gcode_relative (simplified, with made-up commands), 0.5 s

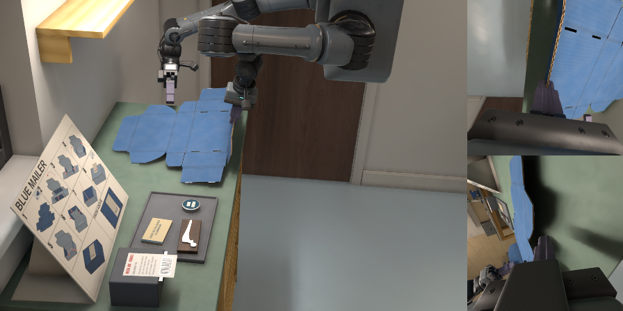R 595 -196 67, -13 80 -59, 14 -57 -81, 0. L 349 9 115, 21 -19 -96, 98 4 20, 3. Base. Camera 223 1694 993, 6 -86 -51, -100 -9 3

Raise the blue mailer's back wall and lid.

T1 G91 G1 X5.5 Y42.6 Z-34.7 A0.6 B1.9 C-1.9 S0.0
T2 G91 G1 X-0.6 Y1.7 Z10.6 A-2.3 B-0.2 C0.0 S0.0
